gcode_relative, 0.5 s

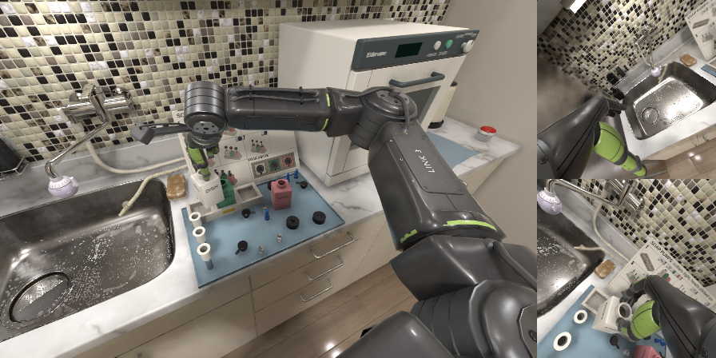R 534 -89 1069, -1 0 -100, 100 2 -1, 24, tips 15 27 124, 24 65 126, 6 66 125, -10 40 57, -21 41 52. L 363 422 1269, 0 0 -100, -100 0 0, 96, tips 15 12 123, 21 -106 124, 4 -106 125, -13 -107 122, -28 -104 102. Base. Head -28 41. Camera 95 -39 1403, 67 -35 -66, -47 -88 0

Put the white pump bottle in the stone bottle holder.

T1 G91 G1 X51.3 Y26.6 Z-64.0 A-0.1 B0.2 C-10.8 S9.0
T1 M100 (thumb) 0.5 0.4 0.9
T1 M100 (ring) -0.9 1.5 -1.1
T1 M100 (little) -0.5 1.7 -1.6
T2 G91 G1 X0.9 Y0.3 Z-0.3 A-0.1 B0.1 C0.0 S96.0
